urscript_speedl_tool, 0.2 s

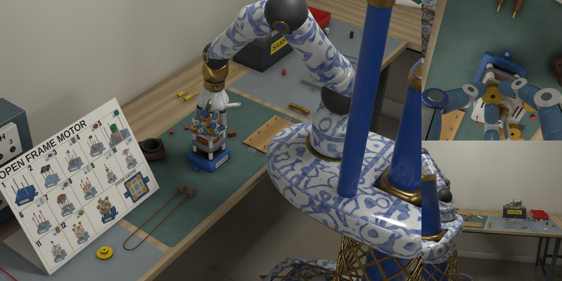R 1 1108 1477, -5 100 -1, -71 -3 70, 18, tips 0 -16 146, 16 9 146, -15 9 146. Base. Camera 1257, 0 61 79, 100 0 0

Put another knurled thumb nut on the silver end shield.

speedl(in_tool([-0.005, 0.003, 0.019, 0.00, 0.00, 0.00]), a=5)
rq_move(249)
set_thumb([0.000, 0.000, 0.000])
set_index([0.000, 0.000, 0.000])
set_middle([0.000, 0.000, 0.000])
set_base([0.000, 0.000, 0.00])
